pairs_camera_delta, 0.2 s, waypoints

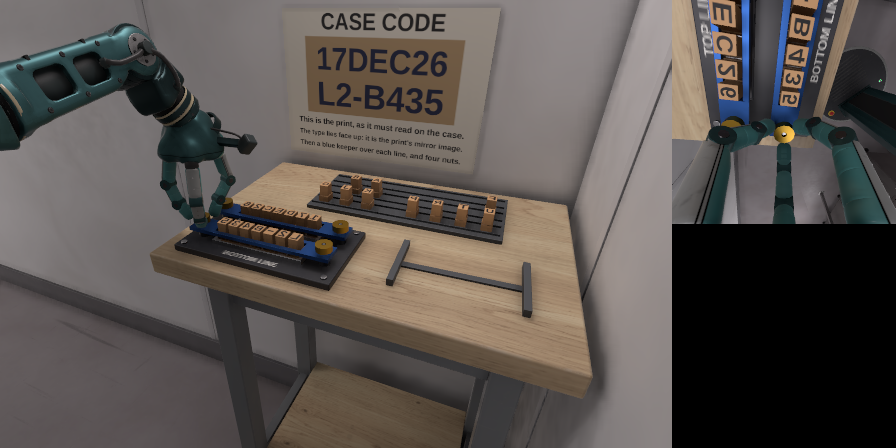R -215 -19 643, -3 89 46, -71 31 -63, 26, tips 0 -21 153, 18 11 153, -19 11 153. Base. Camera 354, -1 -87 -50

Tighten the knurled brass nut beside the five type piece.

position x=+0 y=+1 z=-1 rotation rx=+0.3 ry=-13.9 rz=-7.9 grip=-19 thumb thumb_x=+0 thumb_y=+7 thumb_z=-2 index index_x=-10 index_y=-6 index_z=-4 middle middle_x=+8 middle_y=-5 middle_z=-3 | base forward=+0 left=+0 turn_left=+0.0
